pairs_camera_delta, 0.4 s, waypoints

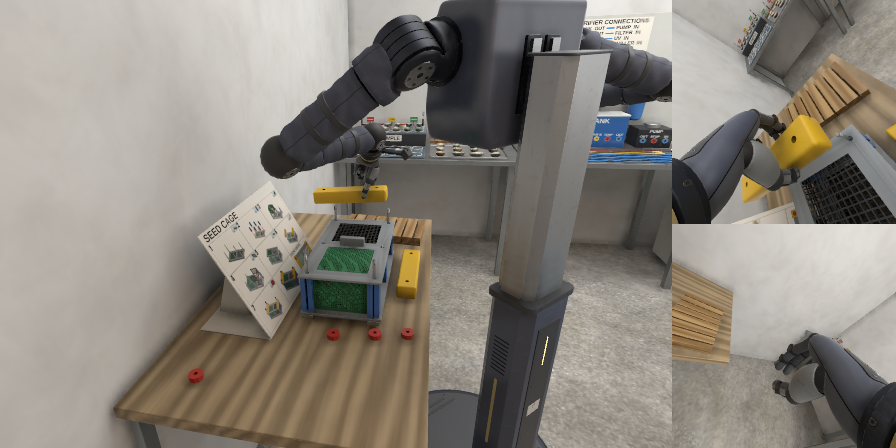R 572 -281 1449, -19 81 56, -74 -50 46, 14, tips 15 32 125, 24 61 125, 6 61 125, -10 40 66, -22 39 60. L 94 -103 1283, -21 87 44, -21 40 -89, 48, tips 15 -15 124, 24 -78 125, 6 -78 125, -9 -40 61, -20 -38 54. Base. Camera 647, -3 -92 -40

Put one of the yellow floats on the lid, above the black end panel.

R: position x=+1 y=+0 z=+0 rotation rx=+0.1 ry=+0.0 rz=-0.1 grip=-1 thumb thumb_x=+0 thumb_y=+1 thumb_z=+0 index index_x=+0 index_y=+0 index_z=+0 middle middle_x=+0 middle_y=-1 middle_z=+0 ring ring_x=+0 ring_y=+0 ring_z=+0 little little_x=+0 little_y=+0 little_z=+0 | L: position x=+35 y=+17 z=-7 rotation rx=-0.1 ry=+0.1 rz=+0.0 grip=-15 thumb thumb_x=+2 thumb_y=-29 thumb_z=-7 index index_x=-2 index_y=+15 index_z=-3 middle middle_x=+0 middle_y=+15 middle_z=-5 ring ring_x=+0 ring_y=+0 ring_z=+1 little little_x=+0 little_y=+0 little_z=+0 | base forward=+0 left=+0 turn_left=+0.0
